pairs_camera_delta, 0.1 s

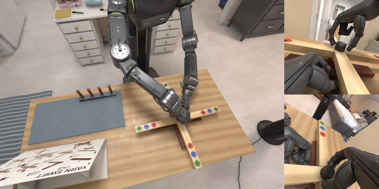R 202 125 702, -2 48 88, 94 31 -14, 38, tips 12 14 104, 20 64 106, 6 66 105, -8 33 54, -18 33 48. L 201 101 788, -73 61 31, -46 -78 43, 5, tips 13 -27 105, 13 -51 106, 5 -37 62, -8 -34 55, -18 -33 50. Base. Camera 767, 1 -48 -88

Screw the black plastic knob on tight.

R: position x=+1 y=+1 z=+1 rotation rx=-0.1 ry=-6.2 rz=-12.6 grip=-1 thumb thumb_x=+0 thumb_y=+0 thumb_z=+0 index index_x=+0 index_y=+0 index_z=+0 middle middle_x=+0 middle_y=-2 middle_z=+0 ring ring_x=+0 ring_y=+0 ring_z=+0 little little_x=+0 little_y=+0 little_z=+1 | L: position x=-1 y=+2 z=+4 rotation rx=+0.3 ry=+0.1 rz=-0.1 grip=+3 thumb thumb_x=-6 thumb_y=+3 thumb_z=+0 index index_x=-1 index_y=-1 index_z=-1 middle middle_x=+0 middle_y=+0 middle_z=+0 ring ring_x=+0 ring_y=+0 ring_z=+1 little little_x=+0 little_y=+0 little_z=+0 | base forward=+0 left=+0 turn_left=+0.0
